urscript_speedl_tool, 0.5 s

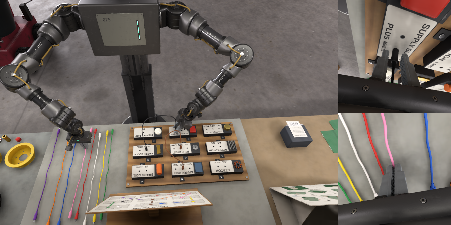R -461 1002 545, -1 100 0, -100 -1 -6, 3. L 40 965 637, -48 88 -7, 15 0 -99, 23. Base. Camera 1032, 0 79 62, 100 0 0

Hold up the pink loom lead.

speedl(in_tool([0.002, 0.002, -0.255, 0.01, 0.00, -0.35]), a=5) # right
rq_move(255) # right
speedl(in_tool([-0.005, 0.000, -0.081, 0.00, 0.00, 0.00]), a=5) # left
rq_move(200) # left
set_base([0.000, 0.000, 0.002])
